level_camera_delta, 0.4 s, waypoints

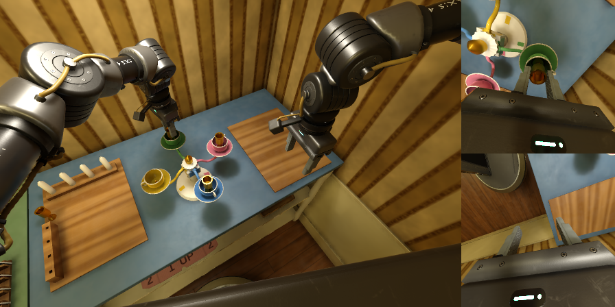R 174 450 319, 0 100 0, -39 0 92, 70. L -215 561 519, 1 100 0, -68 0 73, 30. Base. Camera 1530, 0 80 60, 100 0 0

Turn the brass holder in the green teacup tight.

R500500500 L501500499501604500470 B500500500
